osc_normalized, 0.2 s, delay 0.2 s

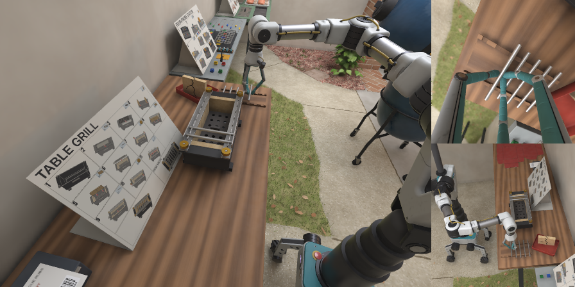R 592 -499 903, 0 1 -100, 99 13 0, 5, tips 0 -15 200, 5 4 199, -5 3 200. Base. Camera 447 443 1462, 22 -68 -70, -94 -34 3

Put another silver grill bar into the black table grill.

[0.026, 0.207, 0.263, -0.008, -0.002, 0.303, 1.00, 0.000, 0.000, 0.000, 0.000, 0.000, 0.000, 0.000, 0.000, 0.000, 0.000, 0.000, 0.000]
